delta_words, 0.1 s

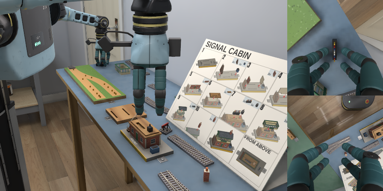R 10 217 496, 0 100 0, 5 0 100, 27, tips 19 -22 131, 19 22 131, -19 22 131, -19 -22 131. L -228 429 1540, 0 100 0, 19 0 98, 24, tips 19 20 131, 19 -20 131, -19 -20 131, -19 20 131. Base. Camera 1310, 0 38 93, 100 1 0

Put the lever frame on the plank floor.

R right 0 tipaway 0 close 1t500500499i500500500m500500500r500500500 L near 2 close 1t500501500i500501500m500500500r500500500 B500500500
